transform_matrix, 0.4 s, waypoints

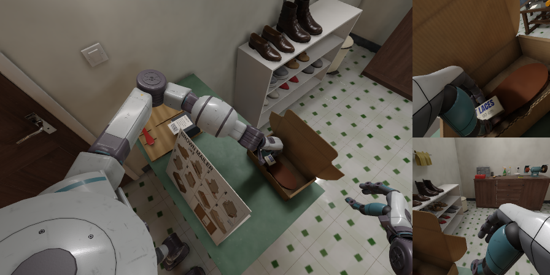R 777 -251 1029, 12 56 -82, 99 -9 8, 50, tips 21 23 153, 30 93 154, 6 93 154. L 751 81 836, 1 -1 -100, -96 28 -1, 37, tips 22 -27 153, 30 -84 155, 6 -84 155. Base. Camera 306 -97 1735, 26 44 -86, 79 -61 -7
right matrix: 0.029 0.992 0.122 0.777 0.823 -0.093 0.560 -0.251 0.567 0.084 -0.819 1.029; gripper: 0.050; thumb: 0.021 0.023 0.153; index: 0.030 0.093 0.154; middle: 0.006 0.093 0.154
left matrix: -0.281 -0.960 0.005 0.751 -0.960 0.281 -0.005 0.081 0.004 -0.006 -1.000 0.836; gripper: 0.037; thumb: 0.022 -0.027 0.153; index: 0.030 -0.084 0.155; middle: 0.006 -0.084 0.155
base: 0.000 0.000 0.000

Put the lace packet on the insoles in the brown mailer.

right matrix: 0.029 0.992 0.122 0.778 0.823 -0.093 0.560 -0.251 0.567 0.084 -0.819 1.029; gripper: 0.049
left matrix: -0.282 -0.959 0.004 0.751 -0.959 0.282 -0.004 0.081 0.002 -0.005 -1.000 0.835; gripper: 0.046; thumb: 0.022 -0.021 0.153; index: 0.030 -0.091 0.155; middle: 0.006 -0.090 0.155
